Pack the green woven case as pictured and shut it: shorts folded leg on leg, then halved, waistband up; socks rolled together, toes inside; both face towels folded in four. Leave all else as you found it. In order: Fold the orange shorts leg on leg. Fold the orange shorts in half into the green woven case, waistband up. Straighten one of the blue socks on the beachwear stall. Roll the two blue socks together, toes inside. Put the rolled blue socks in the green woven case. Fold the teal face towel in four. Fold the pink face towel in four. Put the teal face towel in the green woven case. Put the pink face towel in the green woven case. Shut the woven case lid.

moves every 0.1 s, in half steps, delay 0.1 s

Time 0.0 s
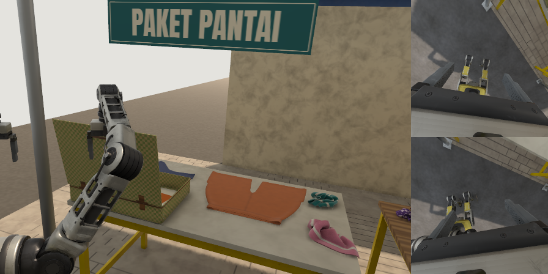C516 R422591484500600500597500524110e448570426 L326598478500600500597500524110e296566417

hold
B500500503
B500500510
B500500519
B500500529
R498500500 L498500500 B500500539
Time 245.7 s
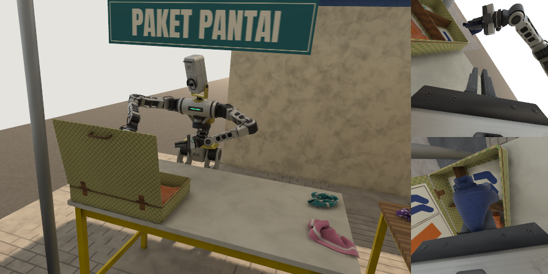C516 R385653669483587453529550582017e379589763 L458645697401516504493434575009e578609700

L473414479569488527500e484490491
L475412475573488527500e482488491
L479410471575490529500e482486491
L481408467577492532500e482488491
L486410461581492534500e482492493
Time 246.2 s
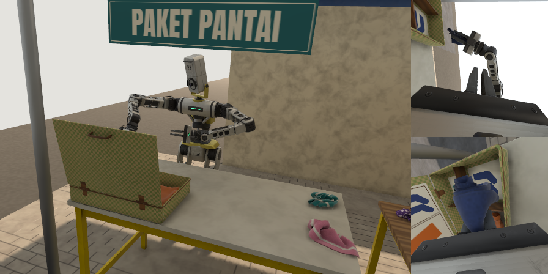C516 R385653669483587453529550582017e379589763 L451621691401491496508402519009e574605697

L488414457582494536500e480488491
L492420454582494536500e478482491
L496426450584494536500e480486493
L498428450586496540500e478480491
L502442450588496540500e478484491
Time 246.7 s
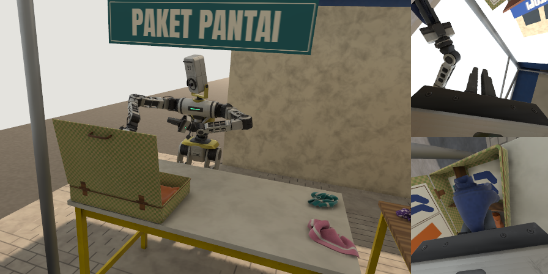C516 R385653669483586453529550582017e379589763 L448598679408471474539424448009e569601695

Re500500500 L502450448588496540500e480482493
Re500496500 L506460448586496542500e480480495
Re500500500 L508474452586494542500e478480495
L508486456588492540500e482480495
L508498460586492540500e478474497
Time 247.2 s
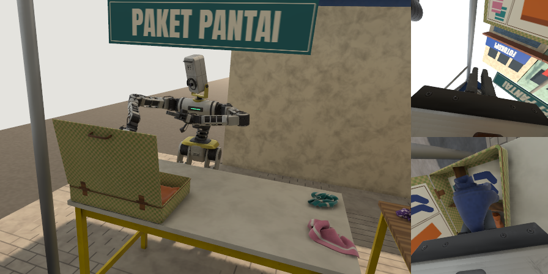C516 R385653669483586453529550582017e379589763 L449586665421471445556503417009e564596693

L510510466586490538500e482474499
L509520474584488536500e484478499
L509524484582486536500e482474499
L512536493583482534500e486476499
L518546497581478530500e488476501
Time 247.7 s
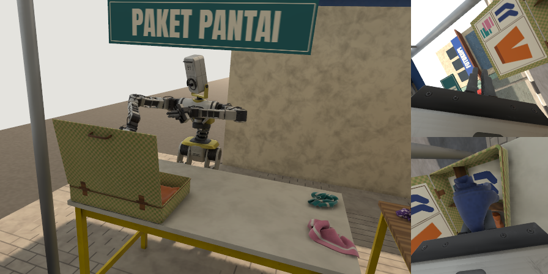C516 R385653669483586453529550582017e379589763 L451589657434498425548577457009e559590693

L522552499577474526500e490472504
L530556501575470523500e500474504
L538560506571466521500e500472506
L544560510569462519500e504474506
L545558516565460517500e506472508
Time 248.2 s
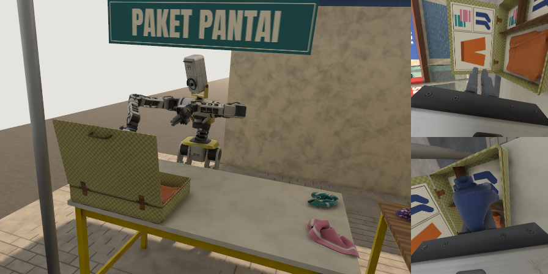C516 R385653669483586453529550582017e379589763 L458603658450539423526592530009e558583694

L545552522561458515500e506472508
L545546528557458513500e506476508
L545538534556458511500e506478508
L542532538552458508500e506478508
L540526542548458506500e504478508
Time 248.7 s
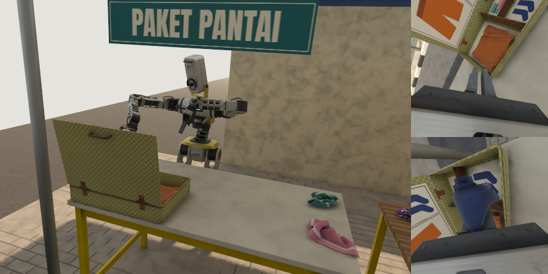C516 R385653669483587453529550582017e379589763 L470616664469573440493562578009e559577696

L536522544544460504500e504480508
L532518543540460504500e504482508
L530512543536462502500e504484506
L528506541534466500500e504486506
L524504539532470499500e504486506
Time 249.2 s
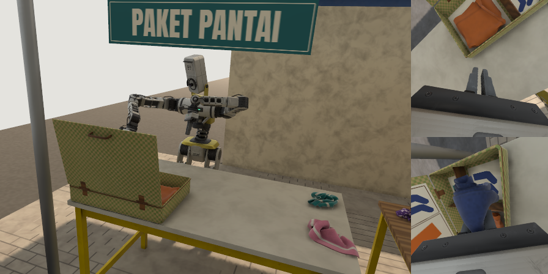C516 R385653669483587453529550582017e379589763 L480621675484592464458527587009e561571698

L520502537528472499500e504488506
L516498535524474499500e502490506
L515498531520478497500e502490506
L513496529518482497500e502492504
L511496525514484499500e502494502
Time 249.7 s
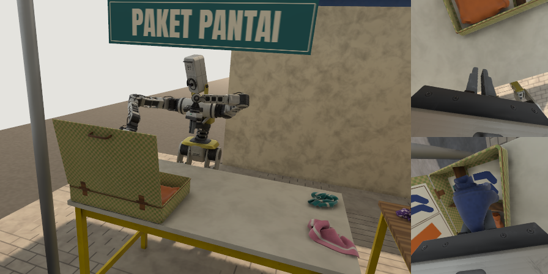C516 R385653669483587453529550582017e379589763 L485622685491598484437507577009e562568700

L507496518512486499500e502496502
L505498512510490498500e500496502
L504498508506494498500
hold
hold
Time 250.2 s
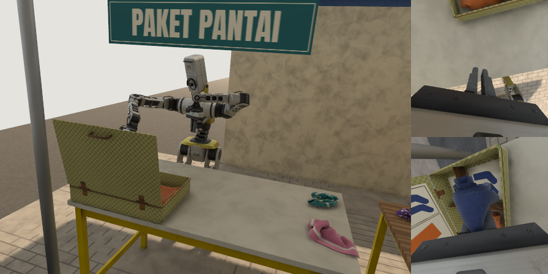C516 R385653669483587453529550582017e379589763 L487621690494600493429500570009e562567700

hold
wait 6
B509500500
B524500500
B538500500
B542500500
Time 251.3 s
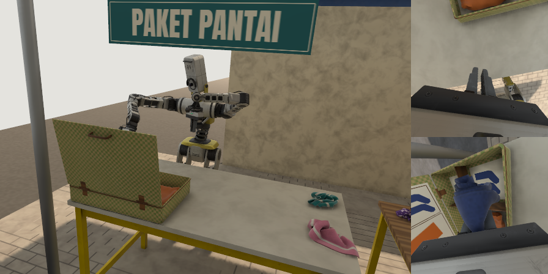C516 R383652666483586452528551581017e377589759 L486620687494600493429501570009e561567696

B536500500
B521500500
L502498506
hold
hold
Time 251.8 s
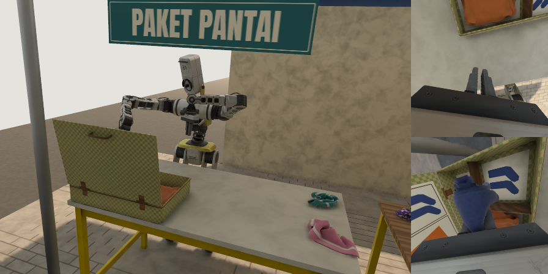C516 R378653650483587453529550582017e372589745 L480621671494600494429500570009e555567682

hold
hold
hold
hold
hold
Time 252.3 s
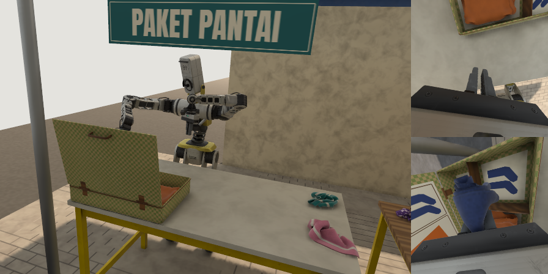C516 R378653651483587453529550582017e373589746 L481621672494600494429500570009e556567683

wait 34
R498508494
R497516488
R495526482
R495530478
R495534478
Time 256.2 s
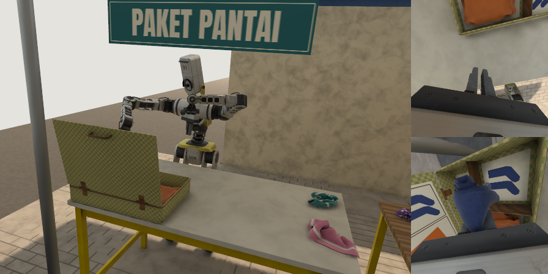C516 R378656649483587453529550582017e374591743 L481621672494600494429500570009e556567683

R495536480
R493538482
R495538484
R497536486
R497536488
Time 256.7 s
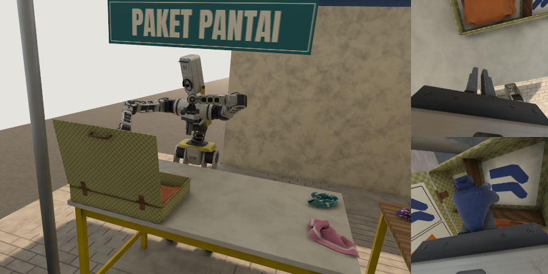C516 R376666644483587453529550582017e377598738 L481621672494600494429500570009e556567683

R496538490
R498540492498502498500e513518487
R498540494
R498542496
R498542498
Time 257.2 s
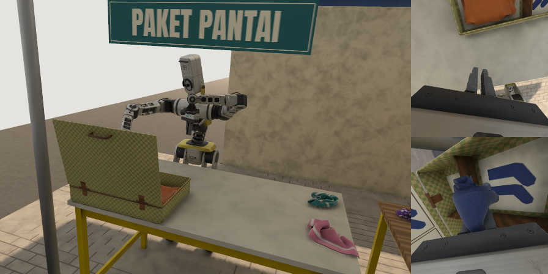C516 R375677641483586453529550581017e381604734 L481621672494600493429500570009e556567683

R500542498
R500540496
R498538500
R502532506
R504524510
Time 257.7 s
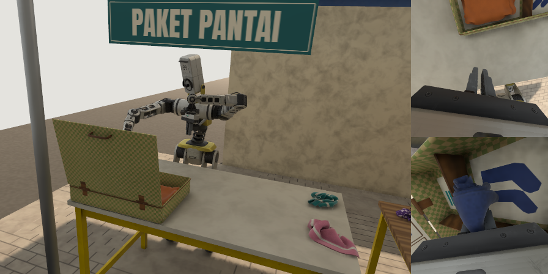C516 R375688640483586453529550581017e384611732 L481621672494600494429500570009e556567683

R503516512
R503512512
hold
hold
hold
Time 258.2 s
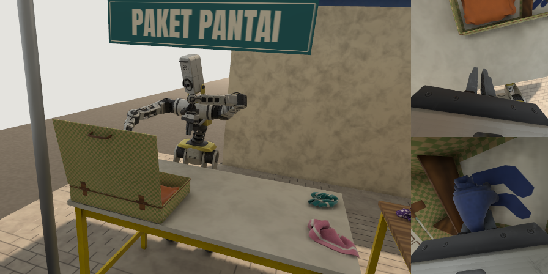C516 R376692643483586452529550581017e383613734 L481621672494600494429500570009e556567683

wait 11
R500500502
hold
R500498504502500500513
R502496506
R502496506500500500529
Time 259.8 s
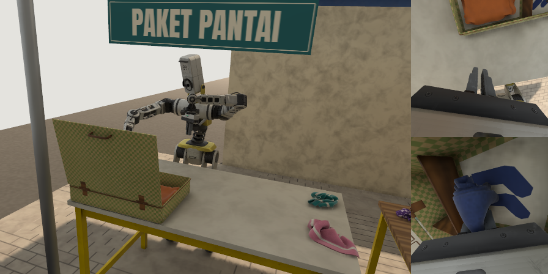C516 R376692643483587453529550582021e383612734 L481621672494600494429500570009e556567683

R502496506
R502496506500500500506
R502496504502500498500
R502498504506500498506
R502498504506500498500
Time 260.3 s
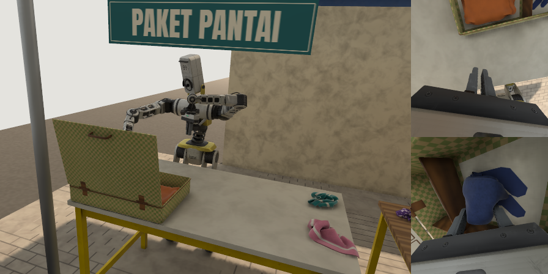C516 R377691645484587454529549582056e381611735 L481621672494600494429500570009e556567683

R502498504506500498506
R502498504506500498500
R502500504506500496505e504494494
R502500502506500498500
R500498502506500498506
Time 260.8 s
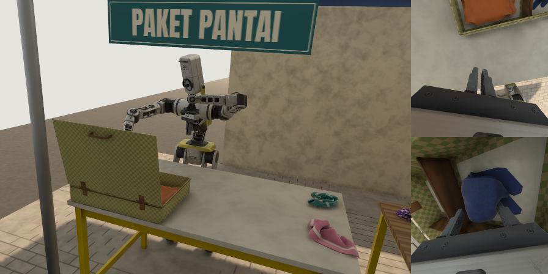C516 R377691646486590459530544585073e382610734 L481621672494600494429500570009e556567683

R500498502506500498500
R500498502506500498504
R502498502504500498500
R502500502504500498500
hold
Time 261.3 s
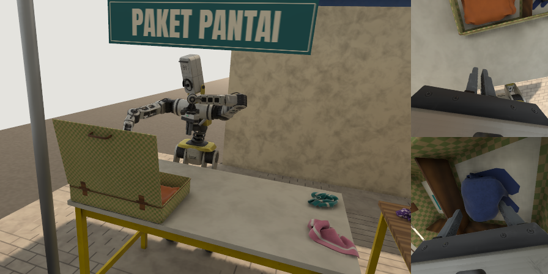C516 R377690647487592463531539587083e383610733 L481621672494600494429500570009e556567683

R500500500502500500500
hold
R500500500500500500503
hold
hold
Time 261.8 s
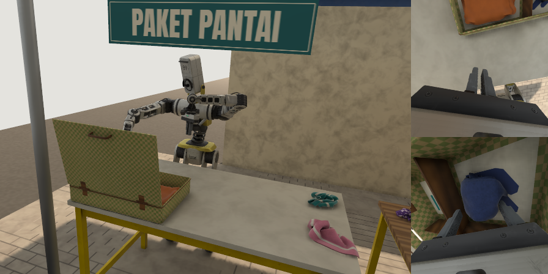C516 R377690647487593465531537588086e384610732 L481621672494600494429500570009e556567683

hold
hold
R500500502504500498504
R502498504508500496512
R502496506512500495500
R504496510514500495500
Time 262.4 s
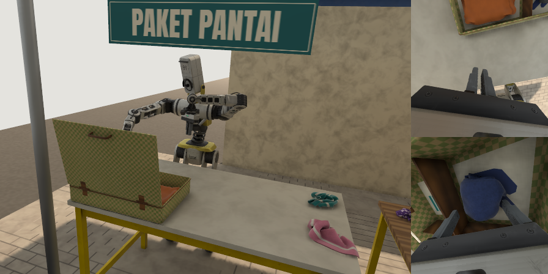C516 R378690647489594469531533589098e385611732 L481621672494600494429500570009e556567683

R504492510512500497500
R504486506508500496500
R502476504
R502468504500500500503
R500462506
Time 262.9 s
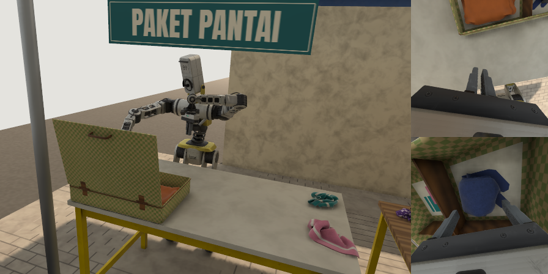C516 R378686649492597476532525591098e386609730 L481621672494600494429500570009e556567683

R502462506
R500460506
R502462506
R502466506502496500500e492476508
R506468506504492500500e496476504
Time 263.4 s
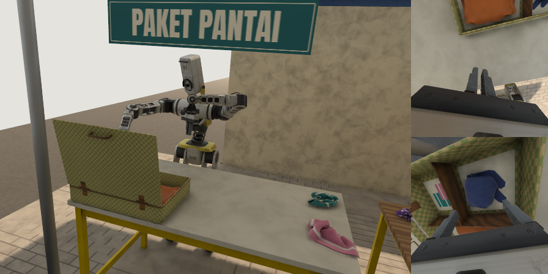C516 R379675651492597476532526591101e382603734 L481621672494600494429500570009e556567683

R508470508504490502500e494478506
R508470508502490502500e492482508
R508470510502490502500e492482508
R512468511504490500500e494482508
R514470511504492500500e496482504
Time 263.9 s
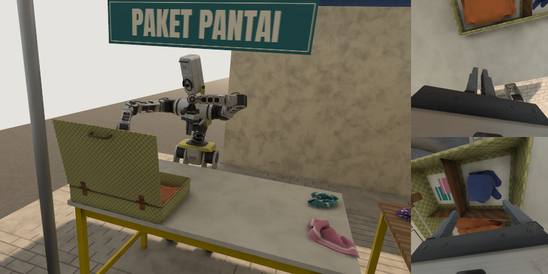C516 R381667653492597477523524594101e380597736 L481621672494600494429500570009e556567683

R514470511502492502500
R514472511502490502500
R516470511504490500500
R518472511504490500500
R520472511502490502500
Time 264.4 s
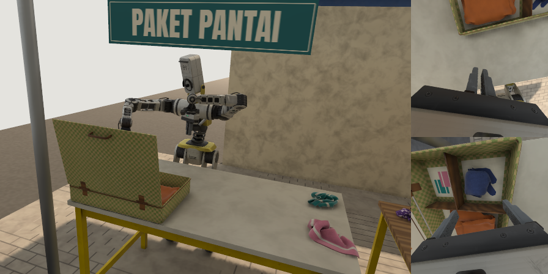C516 R385659656493598479514521597101e378593738 L481621672494600494429500570009e556567683

R517476513502492502500
R514480511502494500500
R510486508502496500500
R508490504502496500500
R506494502
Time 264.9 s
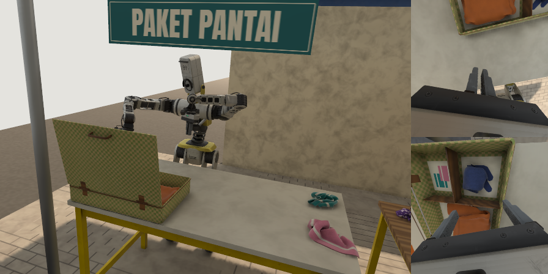C516 R388654659493598480508520598101e377589739 L481621672494600494429500570009e556567683

hold
hold
hold
R506496506500492502500 L506500500500498500504
R515492513500484502500 L512502499500496500511
R525484521502476502500 L520502497502494500500
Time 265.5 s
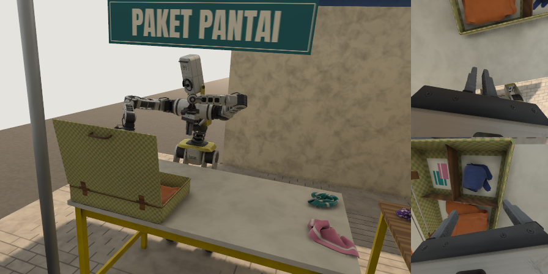C516 R390653660494598481503520598101e377589740 L481621672494600494428500570020e556567683

R531482525504470504500 L526504497502492498507
R533480528502466504500e493480514 L530504497502492498500
R535480530502466504503 L528504497502492500508
R535480530504468502500 L528502497502492500500
R535480530504466502500 L528504497500492498507
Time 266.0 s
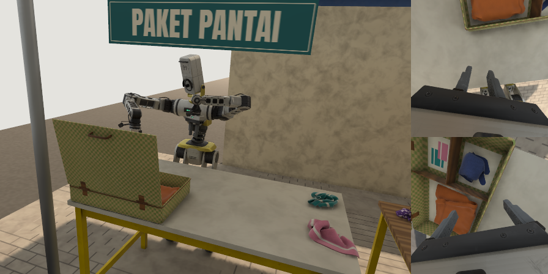C516 R399647667496598481475517595104e375585744 L488622671495600495423499564035e562569684

R535480530504466504500 L528504497500490498500
R535480530504466504500 L528502497502490498508
R535480530504466504500 L528502497502492500500
R533480528502466502500 L528504497502492500507
R533480530502466502500 L528504497502492498500
